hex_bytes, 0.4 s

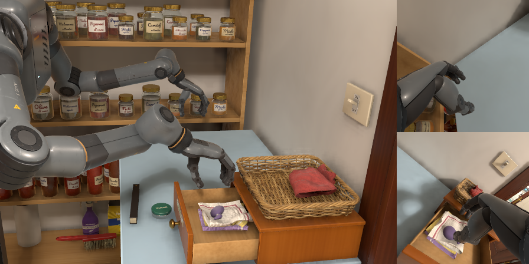R 54 501 965, 21 98 5, 95 -22 23, 46, tips 16 15 124, 26 78 125, 6 78 125, -15 78 121. L -2 504 1508, 0 100 -1, -96 -1 -28, 62, tips 17 -7 123, 27 -86 124, 6 -86 125, -16 -86 121. Base. Camera 630, 1 36 93, 100 -4 0

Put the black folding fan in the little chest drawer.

8B06C07858547F38408D37FF8168008017F38008008008007FF7F38008008008008008008005A0800800800800800800800800800800800800800800800
